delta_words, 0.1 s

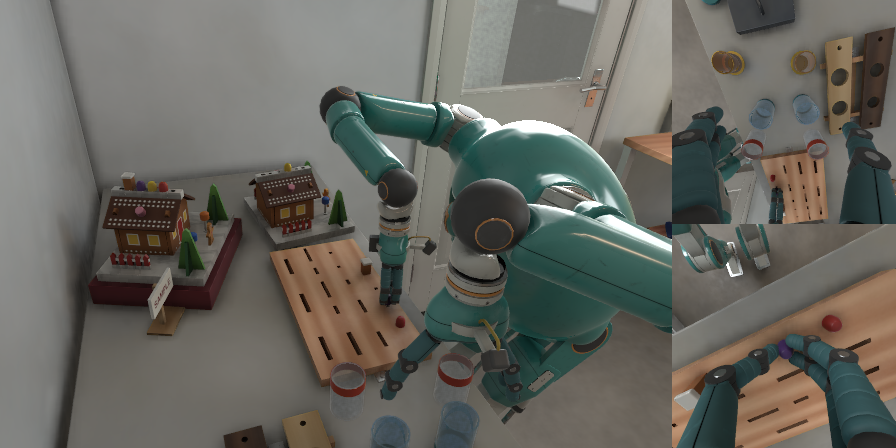R 125 625 782, 0 100 -9, -5 -9 -100, 7, tips 0 -13 145, 12 10 146, -12 12 147. L 150 458 402, -1 100 0, -100 -1 -9, 126, tips 0 75 145, 12 -74 147, -12 -74 147. Base. Camera 652, 1 51 86, 100 -3 0

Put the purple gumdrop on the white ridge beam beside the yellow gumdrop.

R left 14 up 19 away 19 tipaway 0 close 7t500511496i500494497m500490496 L right 0 B500500500
